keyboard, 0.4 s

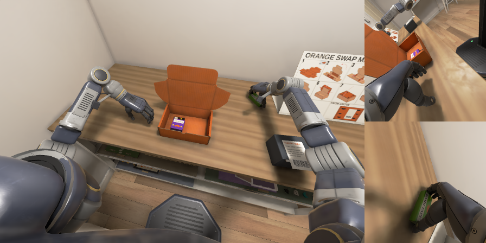R 432 523 559, 30 94 16, -38 -4 92, 93, tips 15 -12 123, 21 94 126, 4 98 125, -13 94 121, -27 92 108. L -198 493 384, 3 100 -1, -98 3 21, 70, tips 15 -4 124, 21 -89 125, 3 -90 126, -13 -90 122, -27 -90 109. Base. Head 12 53. Camera 539, 0 80 60, 100 0 0

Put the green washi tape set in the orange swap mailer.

R> r23 x19 thumb 0 7 1 index 0 -10 -1 middle 0 -7 0 ring 0 -2 0 little 0 -3 1
